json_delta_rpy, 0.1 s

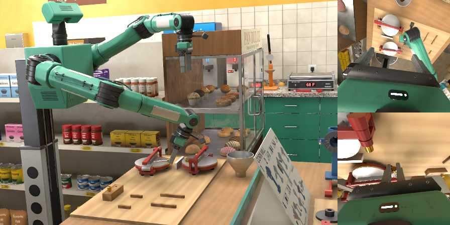R 642 -166 93, -43 -4 -90, 10 -99 0, 14. L 702 -58 487, 0 0 -100, 0 -100 0, 110. Camera 1130 -1971 651, -26 95 -18, 97 25 -5

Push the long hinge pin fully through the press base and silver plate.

{"right": {"position": {"x": -0.6, "y": 3.6, "z": -6.7}, "rotation": {"roll": 0.0, "pitch": 1.1, "yaw": -1.5}, "grip": 0.00}, "left": {"position": {"x": 0.1, "y": 0.3, "z": 0.0}}}
